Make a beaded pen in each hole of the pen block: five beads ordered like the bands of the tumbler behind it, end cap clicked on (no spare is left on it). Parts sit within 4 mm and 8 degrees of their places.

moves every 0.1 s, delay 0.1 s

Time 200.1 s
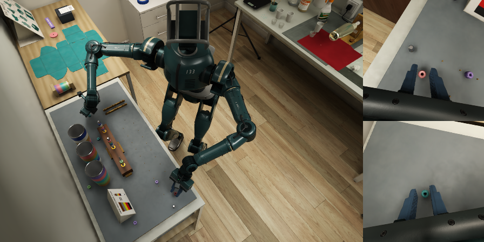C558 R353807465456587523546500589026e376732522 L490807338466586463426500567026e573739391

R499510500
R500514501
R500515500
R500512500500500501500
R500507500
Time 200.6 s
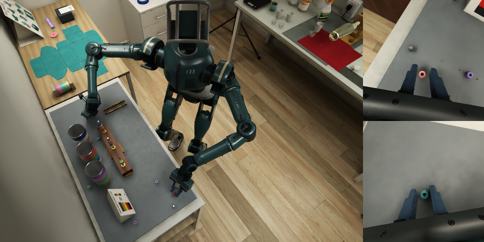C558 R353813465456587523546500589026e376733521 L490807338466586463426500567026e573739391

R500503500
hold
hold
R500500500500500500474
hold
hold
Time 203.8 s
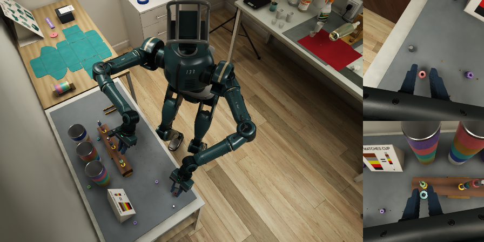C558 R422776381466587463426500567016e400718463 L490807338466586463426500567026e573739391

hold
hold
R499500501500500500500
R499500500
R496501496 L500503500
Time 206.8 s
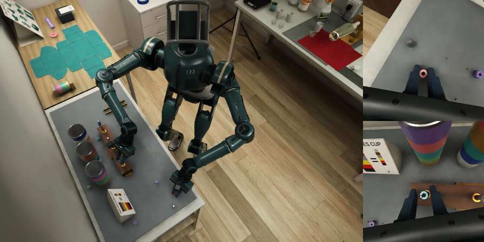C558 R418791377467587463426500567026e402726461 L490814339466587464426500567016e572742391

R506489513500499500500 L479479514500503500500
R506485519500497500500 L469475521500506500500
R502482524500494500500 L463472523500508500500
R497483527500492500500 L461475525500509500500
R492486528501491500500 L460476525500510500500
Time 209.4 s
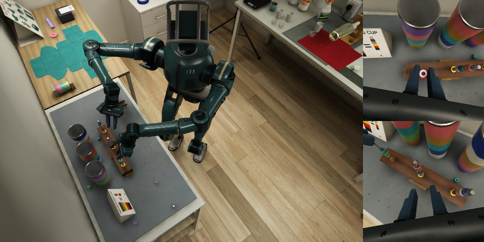C558 R405777420486586452404500527026e377723512 L419777376452586484469500595016e519729398

L500512499
L501516499
L500519499
L500518499
L500513500
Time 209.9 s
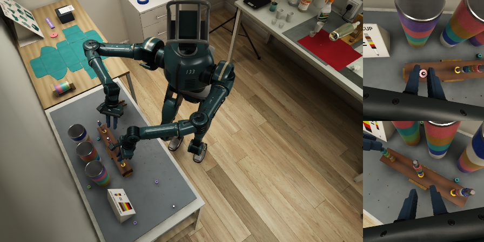C558 R405777420486586452404500527026e377723512 L418784376452586484469500595016e519733398

L500505500500500500510
hold
hold
hold
hold
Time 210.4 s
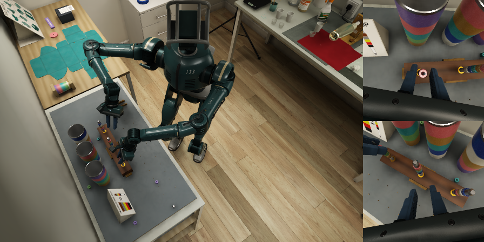C558 R405777420486586452404500527026e377723512 L418788376452586484469500595026e519734398

hold
L507496501
L516492502
L530490499500498500500
R501501499 L542491494500496499500
R506502494 L548495486500494499500
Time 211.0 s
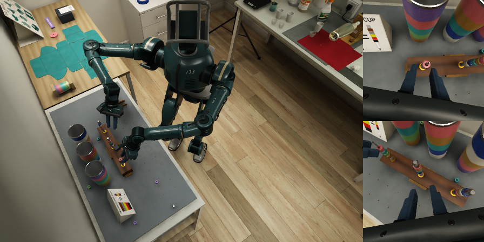C558 R405777420487586452404500527026e377723512 L428784376453586483467500594026e531731393

R514505486 L548499480500492500500
R524509474500499500500 L546503475500491500500e542495493
R532512466e512495451 L543506472500491500500
R536514462500499500500 L541508469501491500500
R537515461500499500500 L539511466501491499500
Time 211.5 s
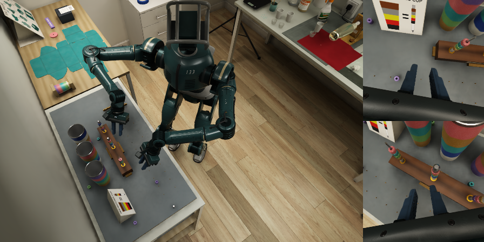C558 R416782407487587452403500526026e382721490 L453785363456586476452500588026e553729389

R537515461500499500500 L536513464500490499500
R537514461500499500500e527505453 L534512463500490500500
R536515462499498500500e530505457 L533513463500490500500
R536516462 L532515462500490500500
R536516462500499500500 L531517461500491500500
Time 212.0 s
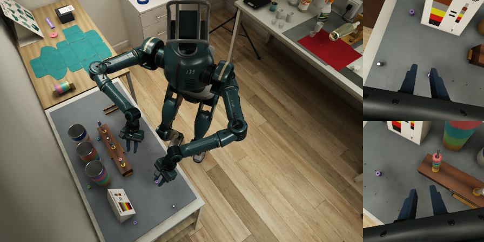C558 R437791385488587452403500523026e398725464 L473792343461587468437500577026e563734389

R537516462500499500500 L529518461500492500500
R536517462 L525521465500493500500
R535517462499498500500 L522523470500494500500
R533519464 L514520480499496500500
R530519468 L506515490499497500500
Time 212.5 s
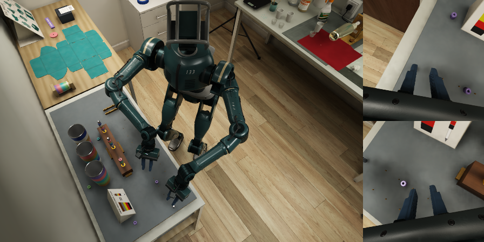C558 R457800364489587452402500521026e421735447 L487803324466587464427500568026e564741389

R521516477 L502508496
R511513487 L501502499
R503507494
hold
R499500500
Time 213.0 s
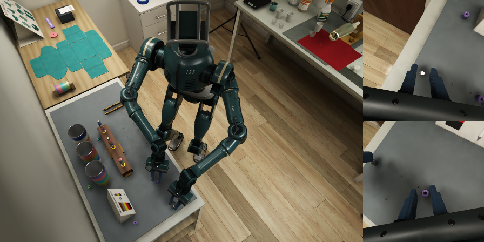C558 R465807355489587451402500521026e432741443 L488806323467587463426500567026e563742389

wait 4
R499500500
hold
hold
hold
R500506500
R500513499500499500500
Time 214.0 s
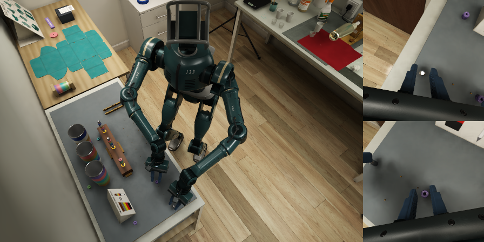C558 R464807355489587451402500521026e432741443 L488806323467586463426500567026e564742389

R501515499
R501514500
R500510500500500499500
R500505500
hold
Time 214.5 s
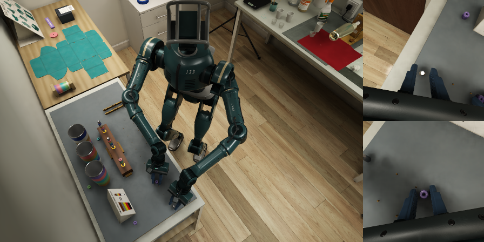C558 R465814355490587451402500520026e433745443 L488806323467586463426500567026e564742389

hold
R500500500500500500474
hold
hold
hold
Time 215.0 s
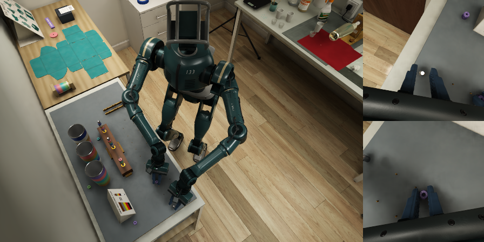C558 R464814355490587451402501520017e433745443 L488806323467587463426500567026e563742389

hold
hold
R497492502
R492483506500501500500
R482474512500505500500
R473469518500509500500e471472509
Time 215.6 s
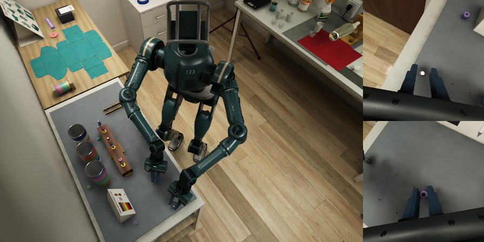C558 R462809357490587451402500522016e430743444 L488806323467586463426500567026e563742389

R468467522500512500500
R466468523501514501500
R466469523501515500500
R465470522500515500500
R464471522500515500500
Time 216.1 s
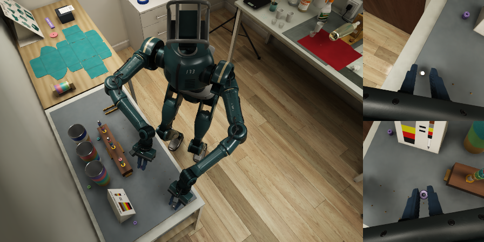C558 R444791369478586455411501545016e414729451 L488806323467587463426500567026e563741389

R463471522501515500500
R463473520501513500500
R465477517500511500500
R473484510500508500500
R482492503501505501500
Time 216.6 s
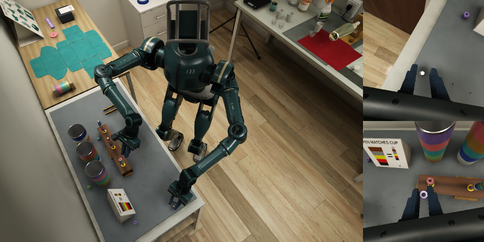C558 R425777380468586461424501565016e402720462 L488806323467586463426500567026e563741389

R491498500
R497500499500500500500
hold
hold
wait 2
R501500500
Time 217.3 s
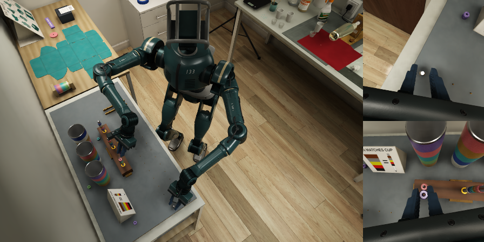C558 R422776380466587463426500567016e401719463 L488806323467587463426500567026e563741389

hold
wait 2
R496501496 L500503500
R493502492 L499507500
R493503492 L499508500
R494503494 L500508500
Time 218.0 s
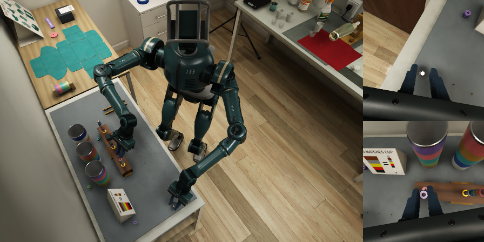C558 R419777377467587463426500567016e401720462 L488809323467587463426500567026e563742389

R497504497 L500507500
R499506499 L500508501
R500509500 L500508500
R500510500 L500508500
R500512500 L500505500
